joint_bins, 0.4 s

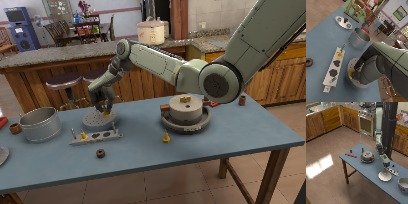R joints -57 23 79 22 -69 -36, 347 584 109, 0 4 -100, -3 100 4, 0, tips 19 43 148, 22 69 150, 8 54 76, -14 52 68. Torso joints 654. Camera -235 251 479, 85 19 -49, 17 -98 -9

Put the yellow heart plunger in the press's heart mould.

122 143 100 153 113 72 0 128 128 128 128 128 128 128 128 128 128 128 128 128
